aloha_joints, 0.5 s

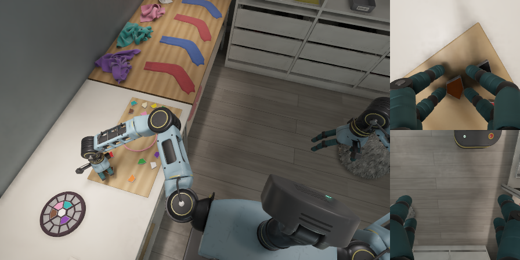R joints 105 52 -72 107 -71 115 150, 412 -212 1091, 0 0 -100, 0 100 0, 112, tips 19 -66 131, 19 66 131, -19 66 131, -19 -66 131. L joints 98 25 107 98 -97 -64 115, 169 649 816, -8 6 -99, 58 81 0, 27, tips 19 22 132, 19 -22 131, -19 -21 132, -19 21 132. Torso joints 630. Base. Camera -54 178 1791, 49 12 -86, 28 -96 2
[1.714, 0.437, 1.866, 1.704, -1.701, -1.112, 2.002, 0.24, 0.019, 0.022, 0.132, 0.019, -0.022, 0.131, -0.019, -0.021, 0.132, -0.019, 0.021, 0.132, 1.830, 0.907, -1.259, 1.860, -1.244, 2.008, 2.622, 1.00, 0.019, -0.066, 0.131, 0.019, 0.066, 0.131, -0.019, 0.066, 0.131, -0.019, -0.066, 0.131, 0.630, 0.000, 0.000, 0.000]

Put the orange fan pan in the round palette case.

[1.700, 0.438, 1.886, 1.701, -1.685, -1.092, 2.001, 0.07, 0.019, 0.011, 0.131, 0.019, -0.013, 0.131, -0.019, -0.018, 0.131, -0.019, 0.018, 0.131, 1.830, 0.905, -1.259, 1.859, -1.244, 2.008, 2.623, 1.00, 0.019, -0.066, 0.131, 0.019, 0.066, 0.131, -0.019, 0.066, 0.131, -0.019, -0.066, 0.131, 0.629, 0.000, 0.000, 0.000]
